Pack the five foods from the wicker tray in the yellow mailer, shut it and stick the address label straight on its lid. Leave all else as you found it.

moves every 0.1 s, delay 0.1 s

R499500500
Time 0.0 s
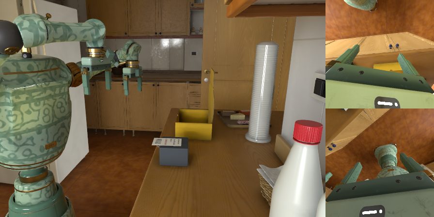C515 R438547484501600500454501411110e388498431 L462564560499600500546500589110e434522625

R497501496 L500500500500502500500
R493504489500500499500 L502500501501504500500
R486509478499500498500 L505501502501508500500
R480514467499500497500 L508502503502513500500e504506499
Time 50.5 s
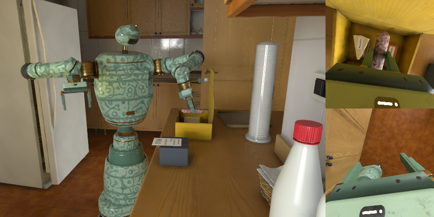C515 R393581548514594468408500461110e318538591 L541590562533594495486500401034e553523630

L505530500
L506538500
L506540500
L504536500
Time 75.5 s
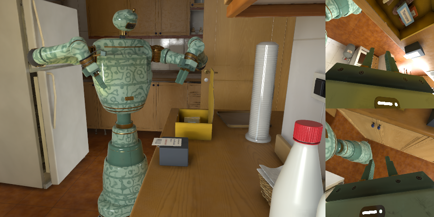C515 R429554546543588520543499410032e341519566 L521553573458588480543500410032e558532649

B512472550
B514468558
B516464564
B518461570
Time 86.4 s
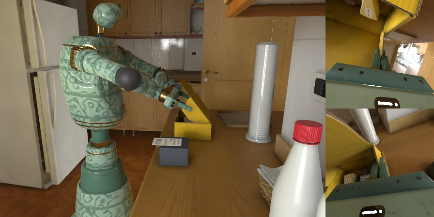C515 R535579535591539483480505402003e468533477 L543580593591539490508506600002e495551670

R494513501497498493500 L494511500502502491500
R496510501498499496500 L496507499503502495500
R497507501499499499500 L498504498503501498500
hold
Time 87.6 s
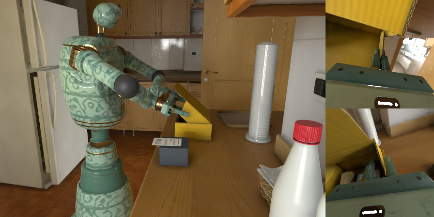C515 R533584535595528484482503402030e466541478 L540584593596526488512504599002e493556670

R483499502e497503498
R469498505499499500500e492510496
R461497508498499501500e489516496
R467495512494496504500e495510500
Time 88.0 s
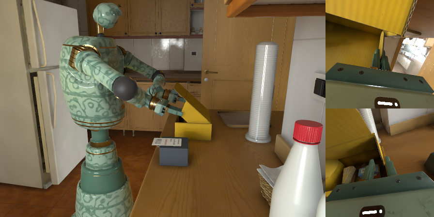C515 R523583537595529485483502401030e465543477 L540584593596526488512503599002e493556670

R479495516490493507500e504501504
R490495517487491509500e511493508
R496495517486491510500e514489509 Le502498498
R498494517487491510500e514487510
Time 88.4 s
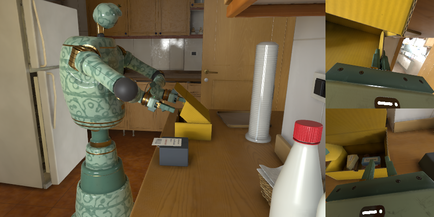C515 R515581543592537489494486401030e465544478 L540584593596526488512503599002e493556670

R497493517488491510500e514485510
R496492517487490511500
R496492518487489511500
R495491518488489510500
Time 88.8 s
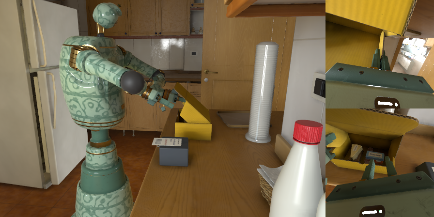C515 R514578551587549494511468406030e471538483 L540584593596527488512503599002e493555670

R494489518489489509500
R493487518489489509500
R493486518488489509500
R493485518488488509500
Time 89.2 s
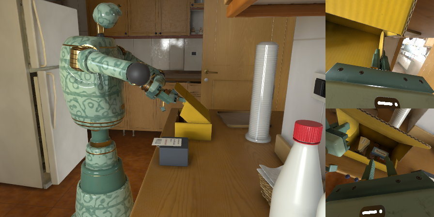C515 R511573559580560498531455416030e477530488 L540584593596527488512503599002e493555670

R493484518489487509500e510474515
R493482518489487508500e509473515
R493481518489487506500e508475515
R494480517489486505500e506476513
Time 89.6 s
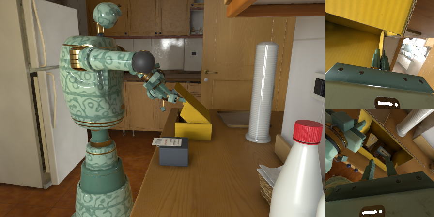C515 R508566567573569501551447433030e481520494 L540584593596527488512503599002e493555670

R496479516489485504500
R500479513489485503500
R503479511489485501500
R507481508490485499500
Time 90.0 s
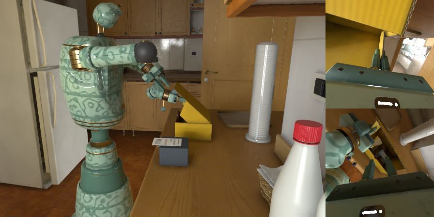C515 R507557573568573505567440455030e483510499 L540584593596526488512503599002e493555670

R512483506490485497500
R516486503490485496500
R517489500491487495500
R514493499493490495500
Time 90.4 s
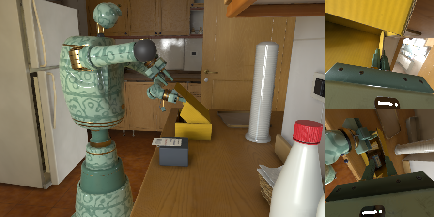C515 R512550575570571509571432480030e483508499 L540584593596526488512503599002e493555670

R510496499495494497500
R506498499498497498500
hold
hold
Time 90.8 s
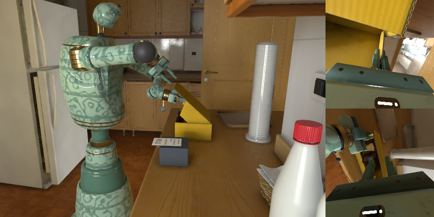C515 R516549575572568510569428490030e482510497 L540584593596526488512503599002e493555670

hold
R503504500500500499500
R507509501500501498500
R512514502500501498500
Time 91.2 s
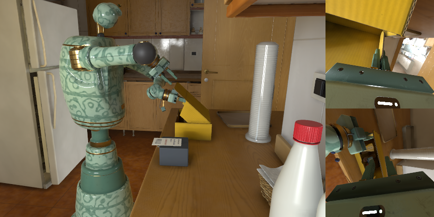C515 R517550575573567510568427490030e482511497 L540584593596527488512503599002e493555670

R516517502500500498500
R517518502
R517516502
R514513502
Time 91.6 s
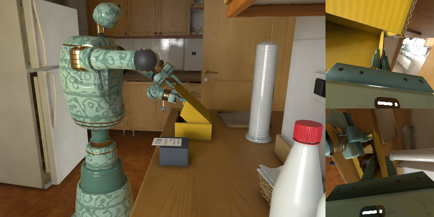C515 R523557576575566510567426490030e483518498 L540584593596527488512503599002e493555670

R510509502
R505504501
R502501500
hold
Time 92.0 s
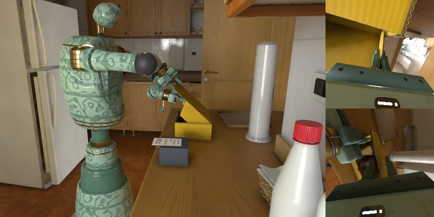C515 R527561577575566510566426490030e483521499 L540584593596527488512503599002e493555670

hold
R500499500500500500494 L500502500501499501540
L500502500501499501540
R499500500500500500494 L500500500500500500540
R499500500 L500499500500500500540
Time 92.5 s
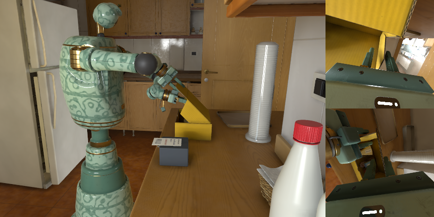C515 R528560576575566510566426490025e483521499 L541584593596527489511503599042e493555670

R499500500500500500494 L500499501500500500540
L500500500500500500514
R499500500500500500496
hold
